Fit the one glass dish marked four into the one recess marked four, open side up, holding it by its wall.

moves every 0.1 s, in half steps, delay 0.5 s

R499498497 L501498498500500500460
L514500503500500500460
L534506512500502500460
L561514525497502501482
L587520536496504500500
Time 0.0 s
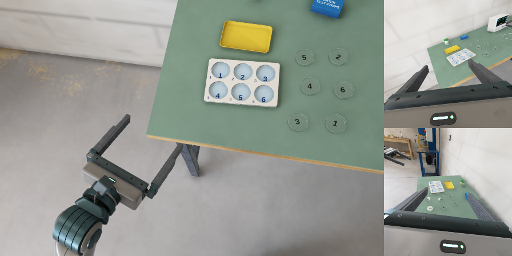C570 R618671343419536547551502586128e683699244 L458696318543538582586509450128e405729206

L605524543495506502500
L615528545493508501500
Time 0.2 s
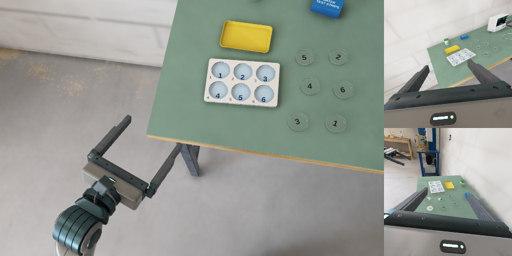C570 R618671343419536547551502586128e683699244 L458696318543538582586509450092e405730207

L621528548493508501500
L624530546493508501500
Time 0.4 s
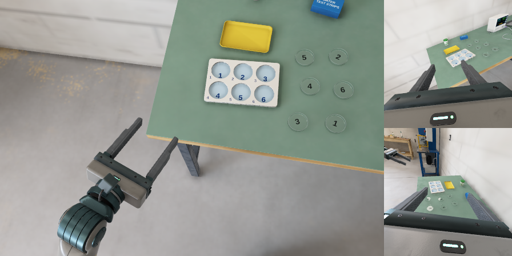C570 R618671343419536547551502586128e683699244 L461697319544538581586508450074e406730208

L625532547492510503500
L625534549490510503500
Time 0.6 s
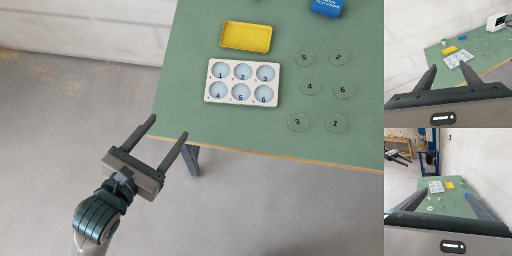C570 R618671343419536547551502586128e683699244 L471700324545540580585508449074e410732218

L625534549490510503500
L625536549490510503500
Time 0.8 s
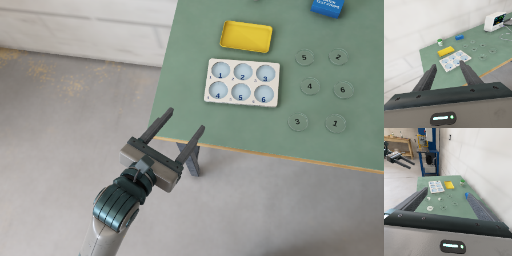C570 R618671343419536547551502586128e683699244 L481702329546542578584507447074e415734227

L623538548490510503500
L623538548490510503500
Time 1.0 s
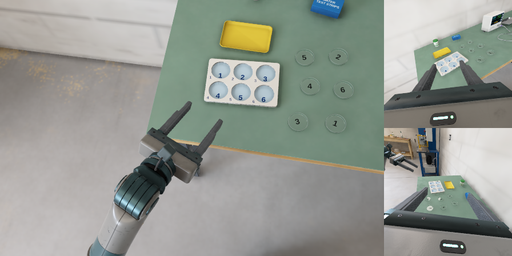C570 R618671343419536547551502586128e683699244 L491705333548544576583507444074e422736235

L620540549491510501500
L620544549491510501500e602506551
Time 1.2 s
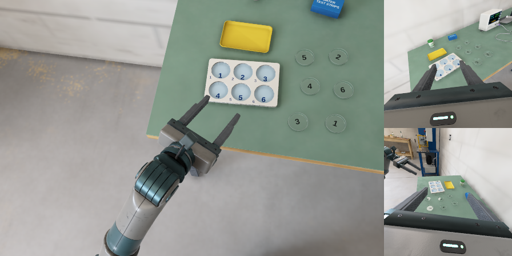C570 R618671343419536547551502586128e683699244 L499707336549546574582506442074e425736239

L618548550493508501500
L616550550493508501500
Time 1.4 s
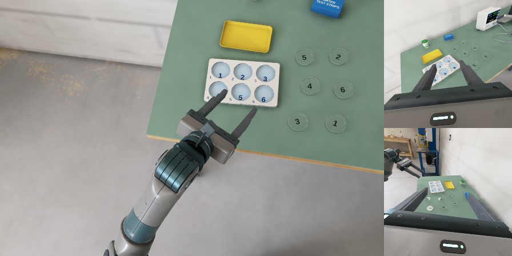C570 R618671343419536547551502586128e683699244 L513711342551549571579504439074e437738250

L609552549495506502500
L604556547496506500500
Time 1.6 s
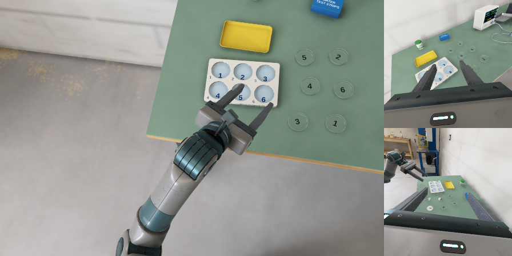C570 R618671343419536547551502586128e683699244 L523715347553551568578503437074e445738255

L588556543496504500500
L572554536
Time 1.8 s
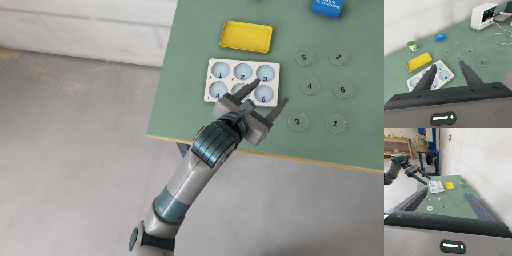C570 R618671343419536547551502586128e683699244 L531718350554553565576502435074e449738258

L551548528500500500500
L535544521
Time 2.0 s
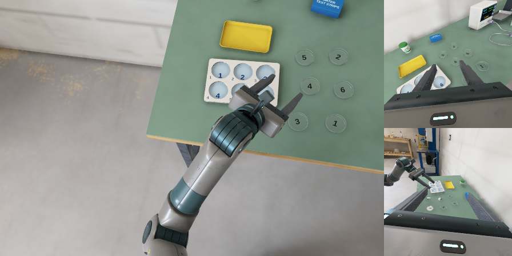C570 R618671343419536547551502586128e683698244 L543723356555555563574501433074e461738263

L519532512
hold
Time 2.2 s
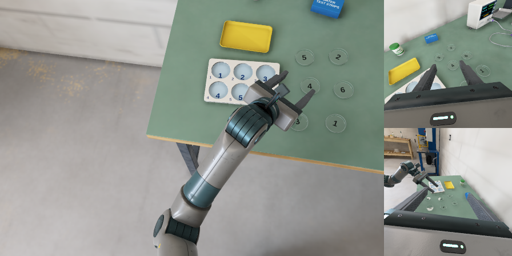C570 R618671343419536547551502586128e683699244 L551728360556556561573500432074e468738265

L502506501
hold
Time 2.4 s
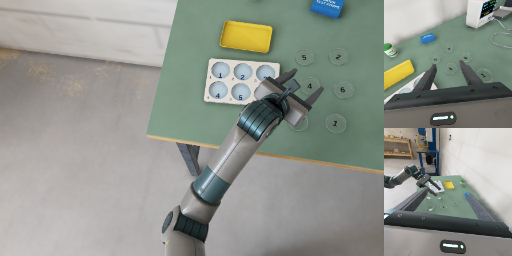C570 R618671343419536547551502586128e683698244 L556733363556556561573500432074e472738266

hold
hold
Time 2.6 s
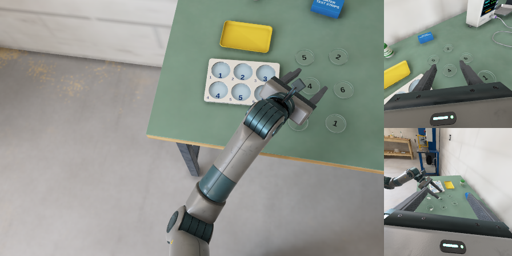C570 R618671343419536547551502586128e683698244 L558735364556556561573500432074e473738266

hold
hold
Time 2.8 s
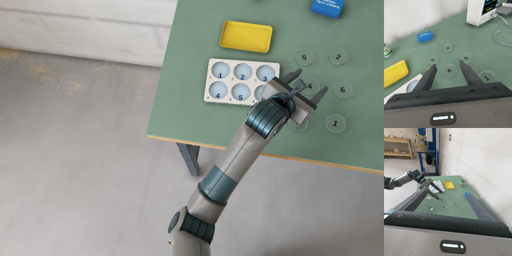C570 R618671343419536547551502586128e683698244 L559737365556556561573500432074e474739265

L494496498
hold
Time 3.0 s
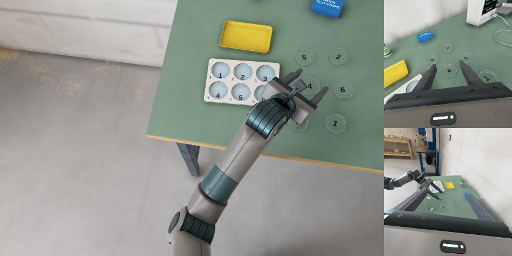C570 R618671343419536547551502586128e683699244 L559737365556556561573500432074e474739265

hold
L497496497
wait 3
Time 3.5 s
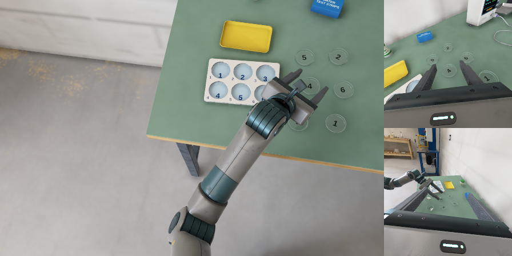C570 R618671343419536547551502586128e683699244 L559737365556556561573500432074e474739265

L507512505
L513524512
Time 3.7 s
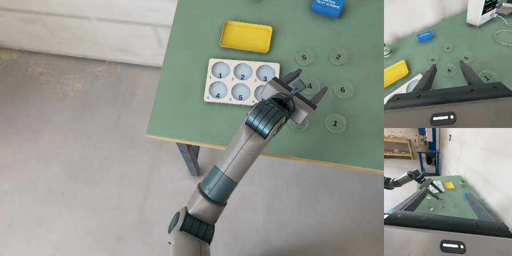C570 R618671343419536547551502586128e683699244 L559737365556556561573500432074e474739265

L513534512
L506534507500500500494
L502524501
L498514499
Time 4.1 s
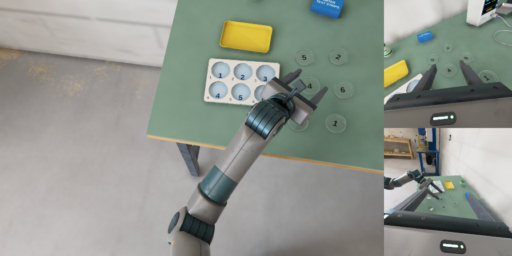C570 R618671343419536547551502586128e683699244 L559737365556556561573500432074e474739265

hold
hold
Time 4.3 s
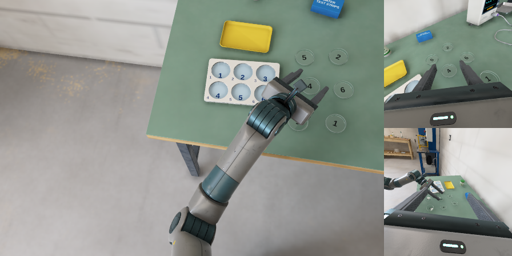C570 R618671343419536547551502586128e683699244 L561740366556556561573500432074e475739265

hold
L499500497500500500494
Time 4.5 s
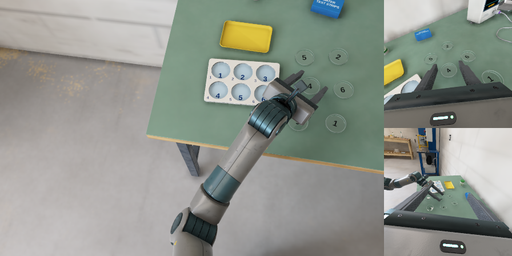C570 R618671343419536547551502586128e683699244 L561742367556556561573500432068e475739264

hold
L499498497500500500494
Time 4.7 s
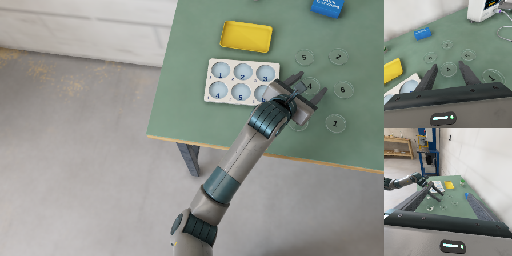C570 R618671343419536547551502586128e683699244 L561744367556556561573500432068e475740264

hold
L498496499501500498494
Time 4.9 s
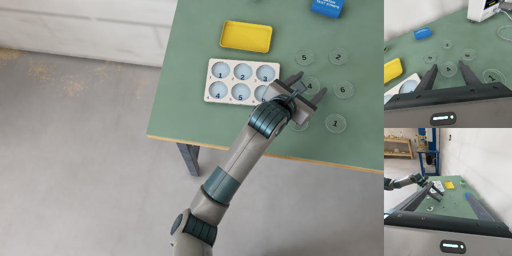C570 R618671343419536547551502586128e683699244 L561744367556556561573500432068e475740264

hold
L498498499500500500494
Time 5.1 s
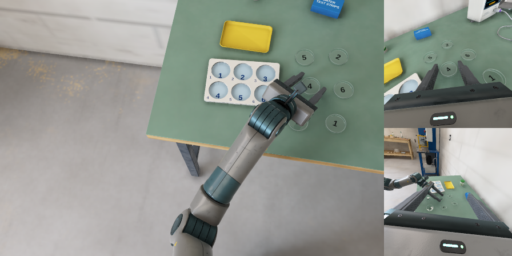C570 R618671343419536547551502586128e683699244 L561744367556556561573500432062e475740264

hold
hold
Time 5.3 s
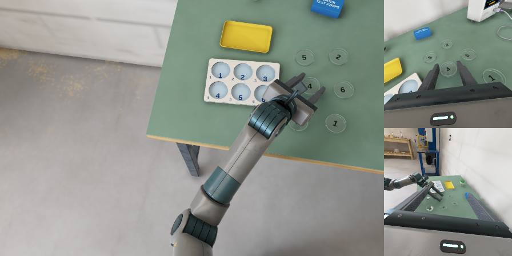C570 R618671343419536547551502586128e683699244 L561744367556556561573500432057e475740264

hold
L486482498500498500500
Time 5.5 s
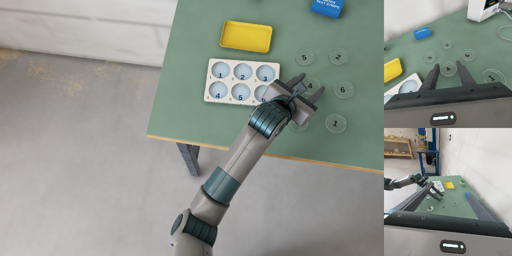C570 R618671343419536547551502586128e683699244 L561744367557556561573500432054e475740264

L470468499501494498500
L442458500501490498500
L414458499500486500500
L387464501500482500500e450504486
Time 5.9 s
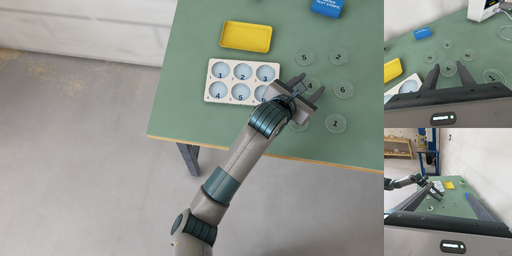C570 R618671343419536547551502586128e683699244 L561744367556556561573500432054e475740264

L370472501500478500500
L363480502500474500500
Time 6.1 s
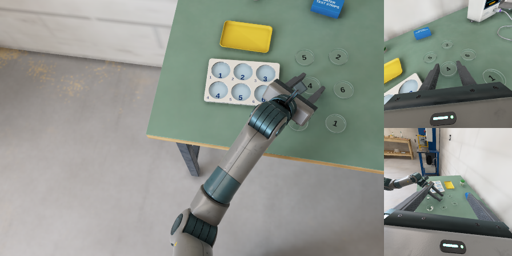C570 R618671343419536547551502586128e683699244 L560743367556556561574500433054e474740264

L358486502500472500500
L357492502500472500500
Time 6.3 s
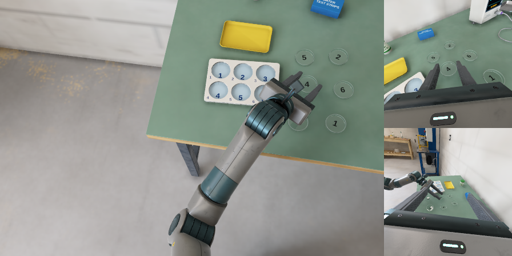C570 R618671343419536547551502586128e683699244 L555739367554556563576500435054e471740264

L359498501500474500500
L366504499500478500500
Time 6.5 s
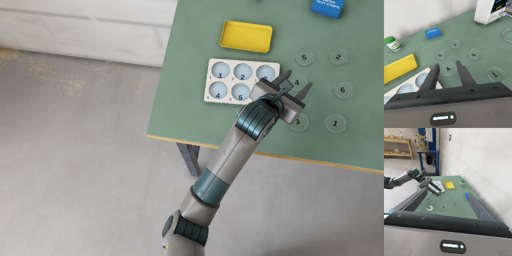C570 R618671343419536547551502586128e683699244 L545736367551556566579500439054e466740262

L377506499500482500500
L394512500500486500500
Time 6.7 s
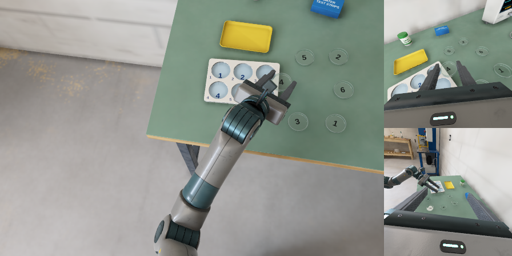C570 R618671343419536547551502586128e683699244 L534735367546556569584500445054e461741259

L413514501
L438522498
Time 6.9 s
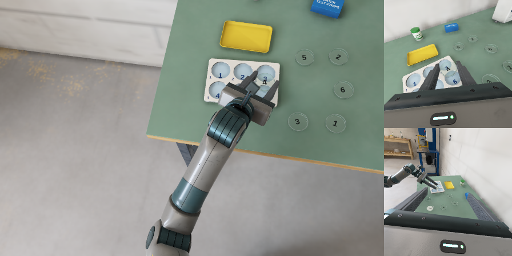C570 R618671343419536547551502586128e683699244 L522734367540556573588500452054e455742256

L460520499
L477516497500498500500
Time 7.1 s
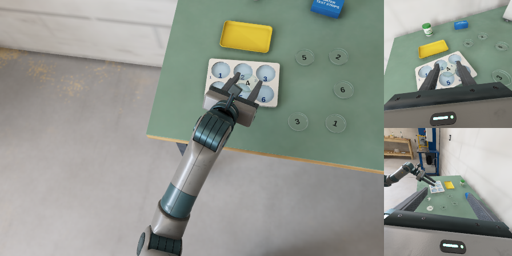C570 R618671343419536547551502586128e683699244 L513735367536556575590500457054e452742254

hold
hold
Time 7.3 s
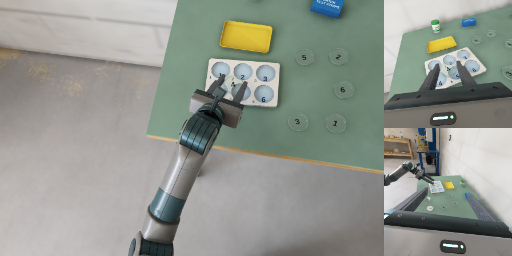C570 R618671343419536547551502586128e683699244 L502736367532556576592499461054e445742250

hold
hold
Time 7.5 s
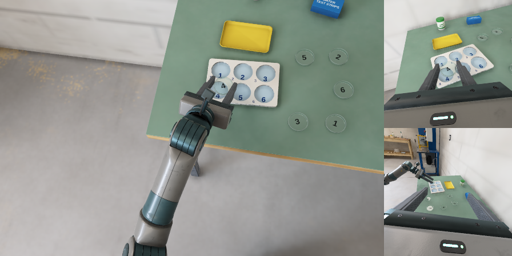C570 R618671343419536547551502586128e683699244 L497738367532556577593499462054e442742248

hold
hold
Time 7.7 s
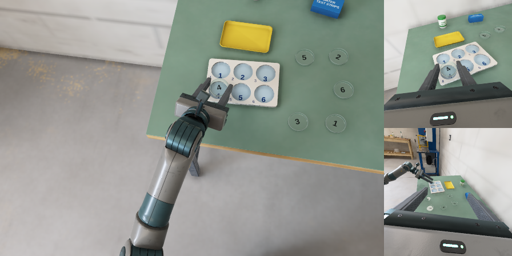C570 R618671343419536547551502586128e683699244 L495740367531556577593499463054e442742247

L501498498
hold
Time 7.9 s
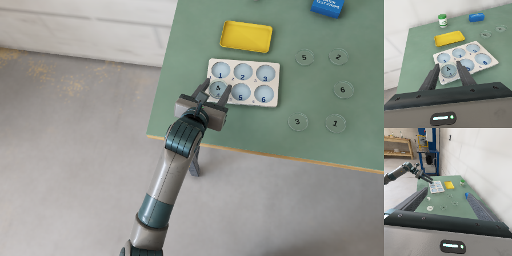C570 R618671343419536547551502586128e683699244 L495740367531556577593499463054e442742247

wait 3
L498502499
L498504499
L498508499
L498510499
L499510497
L499508497
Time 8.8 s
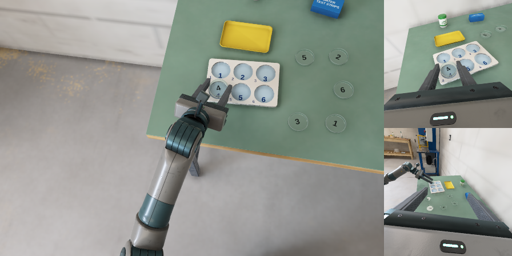C570 R618671343419536547551502586128e683699244 L495740367531556577593499463054e442742247

L499508497
L499506497
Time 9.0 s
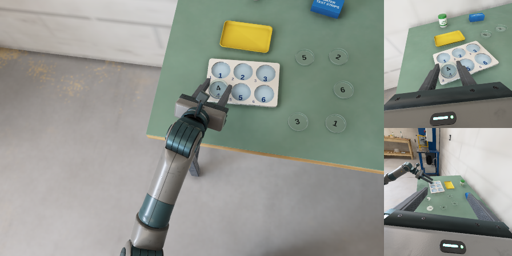C570 R618671343419536547551502586128e683699244 L495740367531556577593499463054e442742247

hold
hold
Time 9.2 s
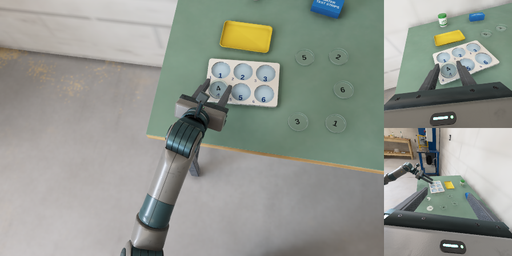C570 R618671343419536547551502586128e683699244 L495741367531556577593499463054e442742246

L499502497500500500518
hold
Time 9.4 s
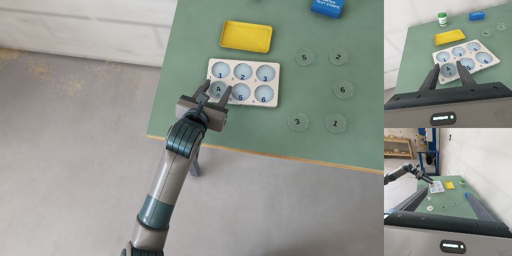C570 R618671343419536547551502586128e683699244 L495742367531556577593499463054e442742246

hold
hold
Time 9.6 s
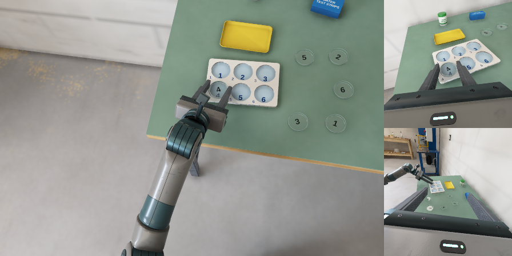C570 R618671343419536547551502586128e683699244 L495743367531556577593500463054e442743246

L499490497
L497476497
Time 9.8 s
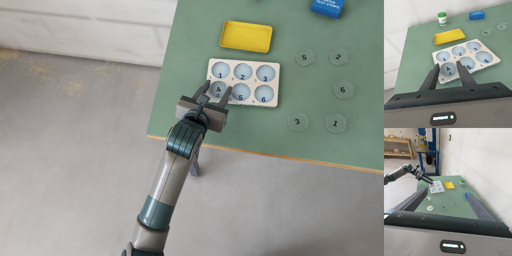C570 R618671343419536547551502586128e683699244 L495743367531556577593500463054e442743246

L495454491e500492515
L491438481
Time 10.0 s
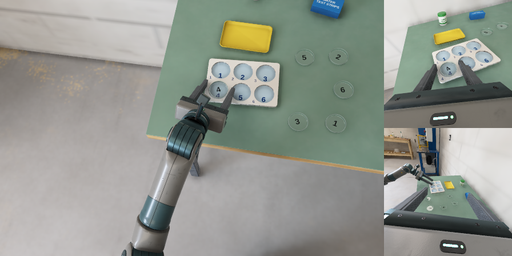C570 R618671343419536547551502586128e683699244 L495743367531556577593500463072e442743245

L487430469
L482430460
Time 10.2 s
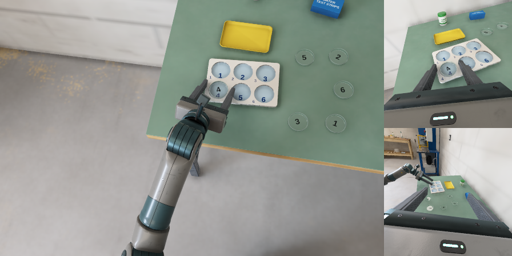C570 R618671343419536547551502586128e683699244 L495743367531556577593500463072e442743245

L481438456
L481450457
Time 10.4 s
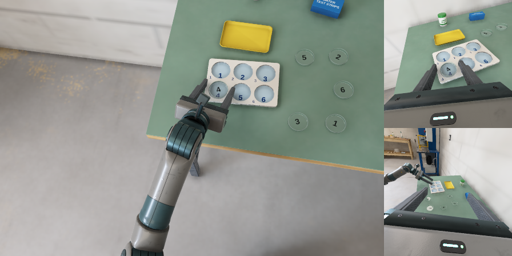C570 R618671343419536547551502586128e683699244 L495741367531556577593500463072e442743246

L486466466
hold
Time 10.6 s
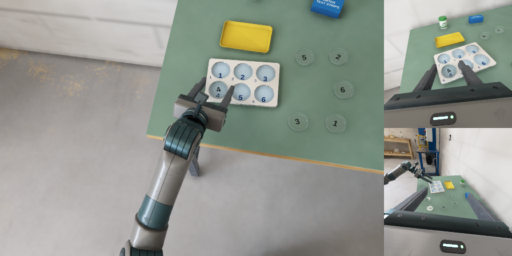C570 R618671343419536547551502586128e683699244 L494734364531556577593500463072e441741247

hold
L497496497
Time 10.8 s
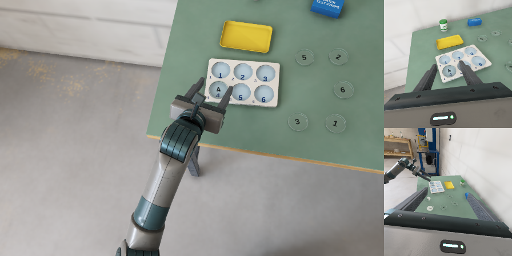C570 R618671343419536547551502586128e683699244 L492729361531556577593500463072e439740247

hold
hold
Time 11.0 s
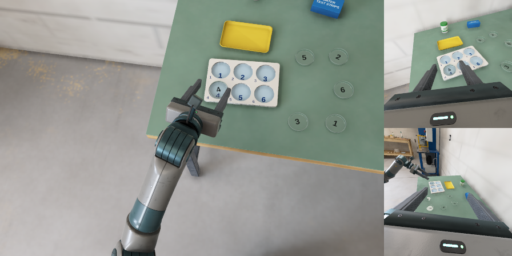C570 R618671343419536547551502586128e683699244 L491725357531556577593500463072e437739247

hold
hold
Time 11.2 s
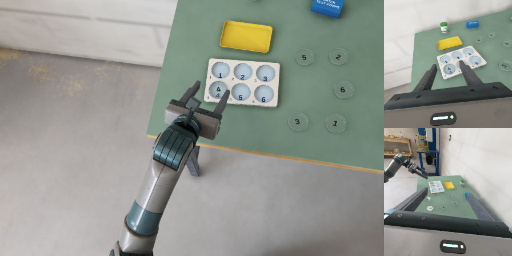C570 R618671343419536547551502586128e683699244 L491725357531556577593500463072e436739247

hold
hold
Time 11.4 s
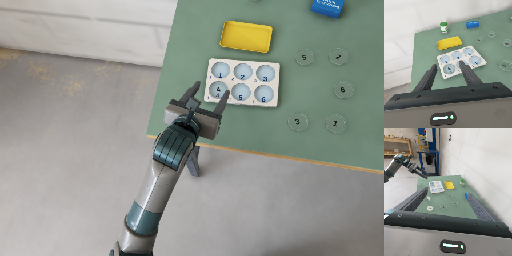C570 R618671343419536547551502586128e683699244 L491724357531556577593500463072e436739247

hold
hold
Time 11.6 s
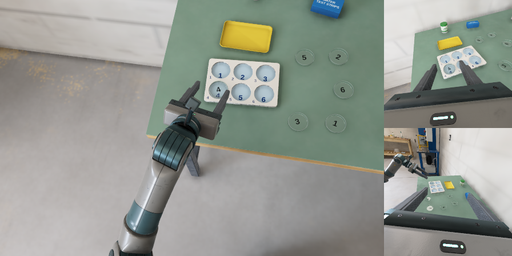C570 R618671343419536547551502586128e683699244 L491724356531556577593500463072e436739247

hold
hold
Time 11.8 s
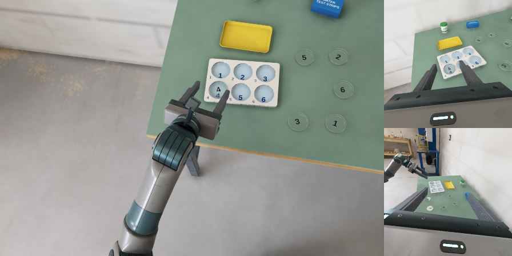C570 R618671343419536547551502586128e683699244 L491724356531556577593500463072e436739247

hold
